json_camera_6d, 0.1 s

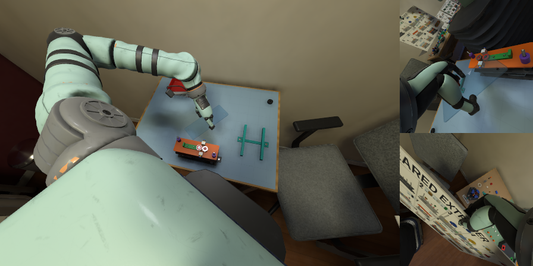R 541 278 24, -43 37 82, 90 24 36, 0, tips 13 33 103, 18 42 105, 4 43 104. L 21 -42 556, 9 44 89, -59 -70 40, 33, tips 13 -9 92, 13 -72 94, 5 -38 53. Base. Head 39 58. Camera 609, -8 -44 -89
{"right": {"position": [0.541, 0.278, 0.024], "rotation": [0.066, -0.898, 0.436, 0.901, 0.241, 0.361], "gripper": 0.000, "thumb": [0.013, 0.033, 0.103], "index": [0.018, 0.042, 0.105], "middle": [0.004, 0.043, 0.104]}, "left": {"position": [0.021, -0.042, 0.556], "rotation": [-0.804, 0.561, -0.197, -0.588, -0.701, 0.402], "gripper": 0.033, "thumb": [0.013, -0.009, 0.092], "index": [0.013, -0.072, 0.094], "middle": [0.005, -0.038, 0.053]}, "base": [0.000, 0.000, 0.000], "head": [0.685, 1.015]}

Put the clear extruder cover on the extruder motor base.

{"right": {"position": [0.541, 0.278, 0.023], "rotation": [0.066, -0.898, 0.435, 0.899, 0.242, 0.365], "gripper": 0.000, "thumb": [0.020, 0.068, 0.080], "index": [0.015, 0.021, 0.091], "middle": [0.005, 0.028, 0.094]}, "left": {"position": [0.004, -0.016, 0.536], "rotation": [-0.955, 0.289, -0.064, -0.286, -0.845, 0.451], "gripper": 0.018, "thumb": [0.013, -0.014, 0.091], "index": [0.013, -0.065, 0.093], "middle": [0.005, -0.038, 0.053]}, "base": [0.000, 0.000, 0.000], "head": [0.684, 1.015]}
